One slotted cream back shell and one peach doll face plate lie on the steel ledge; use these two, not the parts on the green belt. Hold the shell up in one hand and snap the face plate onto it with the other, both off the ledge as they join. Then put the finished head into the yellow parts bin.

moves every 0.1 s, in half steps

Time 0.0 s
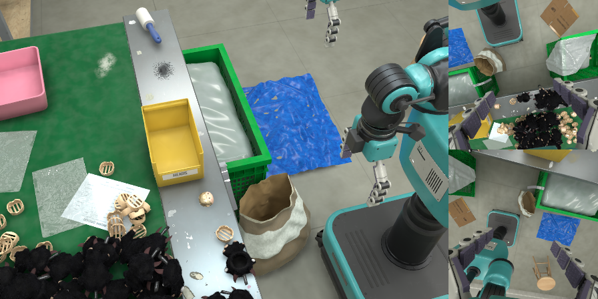C550 R559683499500600500475500597116e665619508 L567699393500600500525500403116e669619418

R503498500 L503498500
hold
R494506489500504500490 L497502500503496497492
R480522470500508500500 L486508496509490495500
R463542445500516500481 L475518492517480492492
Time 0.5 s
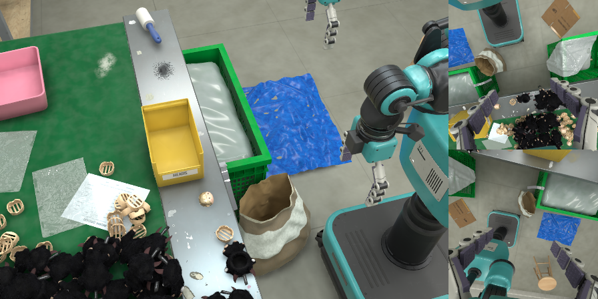C550 R558684497500600500477500597116e664619508 L566699393501600501527501404108e668619418

R448560423500522500500 L464526488522472490500
R438572411500526500484 L459530487527468486492
R436576405498526501500 L457532486529466485500
R436576405498526501490 L457532486530466486492
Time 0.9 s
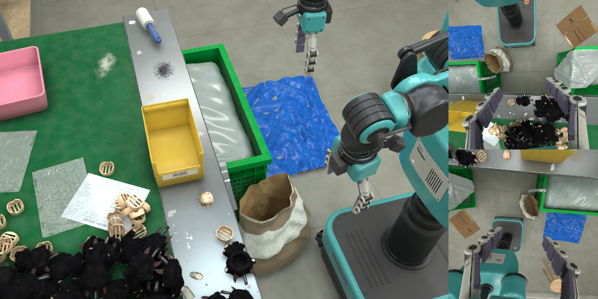C550 R548696483501600501490499600087e651618506 L559704390507598516544512411092e655622413

R436576405498526501500 L457532486530466486500
R436576405498528501490 L457532486530466486492
R436576405498528501500 L455532485529466485500
R436576405498528501490 L455532485529464485492
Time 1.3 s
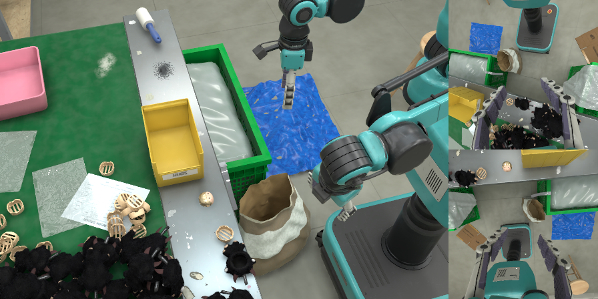C550 R536710467500600501507499600068e634621500 L552711388510593535562522425076e642628405

R436576405498526501500 L454532488529466485500
R436576405498526501500 L456532487530466486500
R436576405498526501500 L456532487530466486500
R436576405498528501500 L455532485530464486500
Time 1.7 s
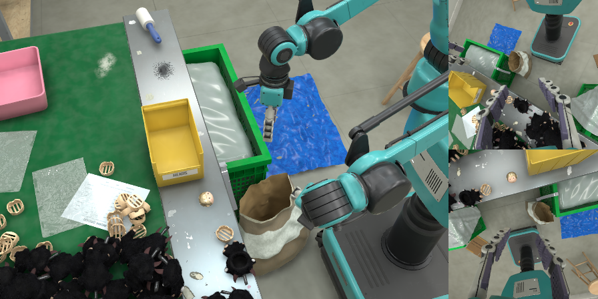C550 R525723451500600501522499597058e618629490 L544717385509585552578527443068e631636397

R436576405498528501500 L456532487529464485500
R436576408498528501500 L456532487529466485500
R434576406498526501500 L454530488529466485500
R434576406498526501500 L453530487530466486500
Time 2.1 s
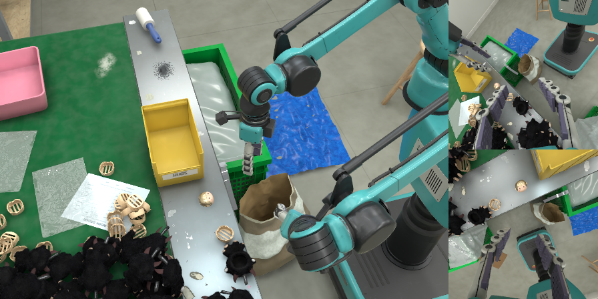C550 R514737434501600501538499592058e604641480 L536723383504574567590527466068e623646390

R434576406498526501500 L453532487530464486500
R437578410498526501500 L454532488530464486500
R441584414498526501500 L456532487530464486500
R448592426498522501500 L454530488529466485500
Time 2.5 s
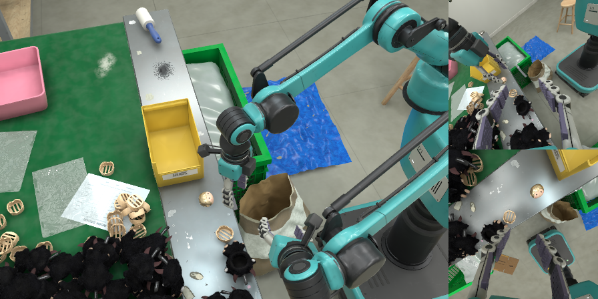C550 R502751418501600501552499585058e591660469 L527729380494561579597522490068e617656383

R459598443498518501500 L453530487529466485500
R471594461497512503500 L456528487527468486500
R486578480 L463524489522472490500
R495554494 L475516495517478492500
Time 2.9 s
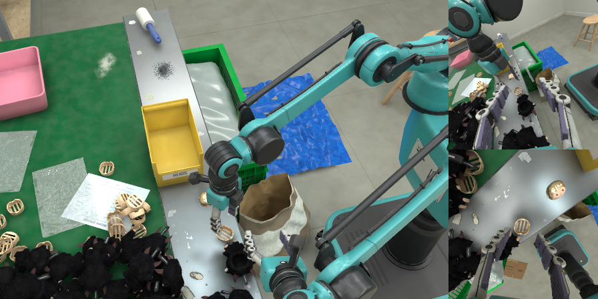C550 R496768410500600500559499581058e585677464 L519734378484548586598514511068e613666378

R500528500
L496500501
R501498502500500500500
hold
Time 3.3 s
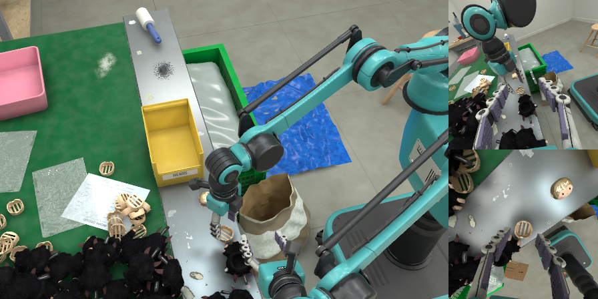C550 R496772409500600500559500580058e584680463 L518735377480545587598511517068e613668377

L501496502
hold
hold
R503494503 L503494503
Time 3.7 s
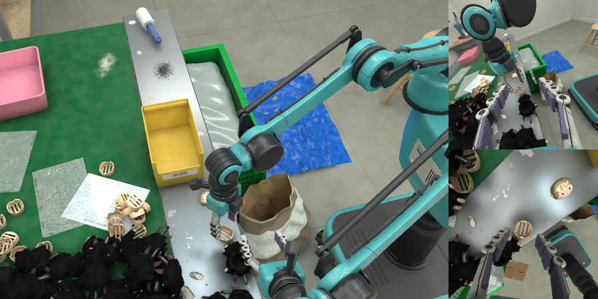C550 R496771409500600500559500580058e584680463 L518735377480545587598511517068e613668377

R502492506 L504492505
hold
hold
hold
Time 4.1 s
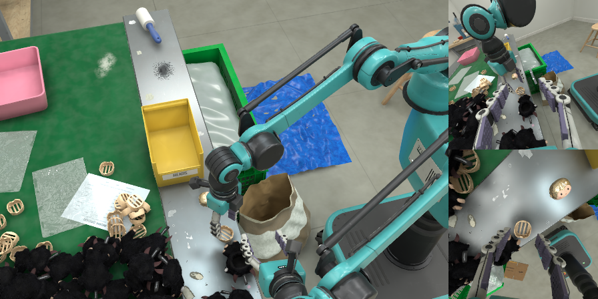C550 R496771410500600500559500580058e584679463 L518735378480545587598511517068e613667377

hold
R501518502
R503538500500498500500
R503550500
